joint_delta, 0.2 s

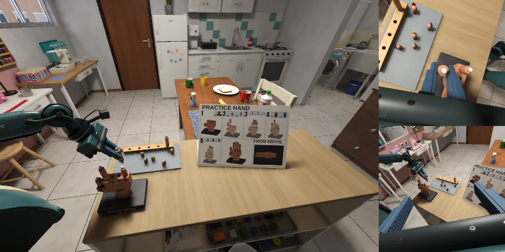R joints 55 68 1 138 -62 68 9, 299 -150 516, 42 84 -35, 90 -43 3, 110. L joints 56 99 -68 115 -67 55 -49, 377 384 194, 29 -43 -86, -83 -56 -1, 17. Torso joints 439. Base. Camera 112 27 582, 77 25 -59, 31 -95 0

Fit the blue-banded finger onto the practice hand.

R503501497499500500501500 L535549460552541520422483
